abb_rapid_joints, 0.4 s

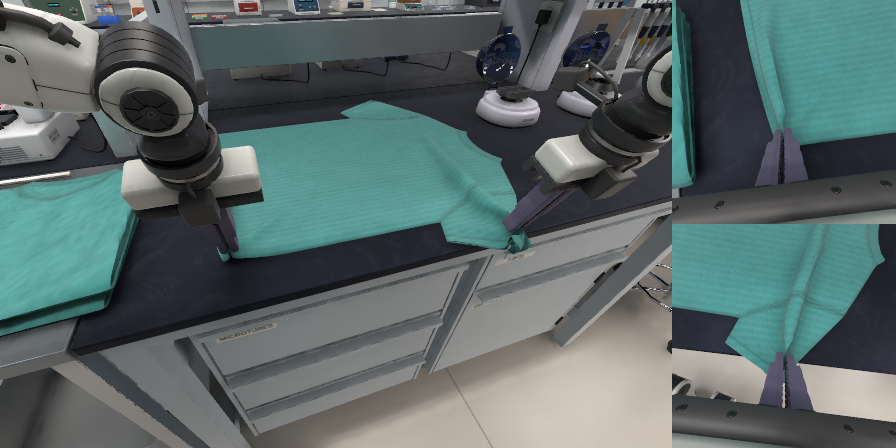R joints 129 63 -121 109 98 -73 28, 495 -312 885, 30 7 -95, 24 -97 0, 5. L joints 131 30 -121 112 101 -70 87, 472 142 883, 31 8 -95, 24 -97 0, 4. Torso joints 215. Base. Head -3 41. Camera 154 -4 1192, 75 -4 -66, -5 -100 0
T_ROB_R: MoveAbsJ [128.6,63.5,-120.5,108.5,98.5,-73.4,28.0], vmax, fine, tool0;
T_ROB_R: g_MoveTo 4.5;
T_ROB_L: MoveAbsJ [131.1,30.0,-121.2,112.2,101.4,-69.8,87.3], vmax, fine, tool0;
T_ROB_L: g_MoveTo 3.6;
Set_torso [214.8];
Set_base [0.0,0.0,0.0];
Set_head [-2.8,41.2];

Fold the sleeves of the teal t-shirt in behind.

T_ROB_R: MoveAbsJ [132.6,64.4,-122.1,110.9,101.8,-77.9,28.5], vmax, fine, tool0;
T_ROB_R: g_MoveTo 4.2;
T_ROB_L: MoveAbsJ [133.1,31.8,-120.0,114.9,106.3,-71.6,86.9], vmax, fine, tool0;
Set_head [-2.8,41.1];
